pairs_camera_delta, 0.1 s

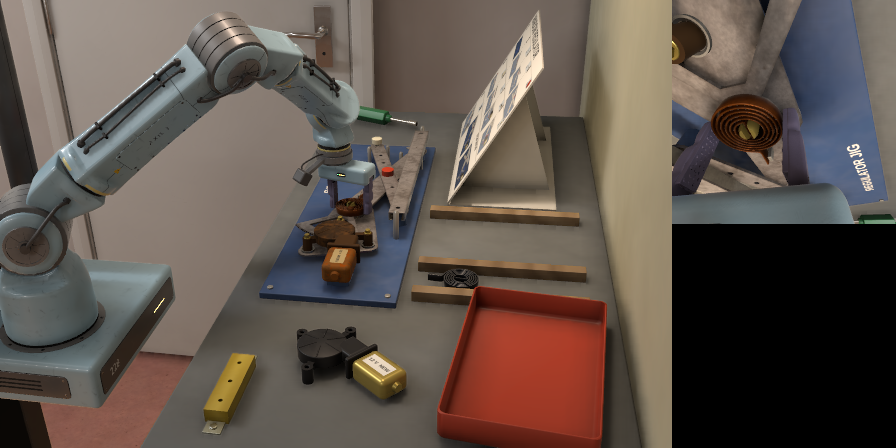R 1 -44 1603, 4 89 45, -88 -18 44, 62. Base. Camera 727, -4 -89 -46

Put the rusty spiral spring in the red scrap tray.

position x=+0 y=+0 z=+0 grip=-10
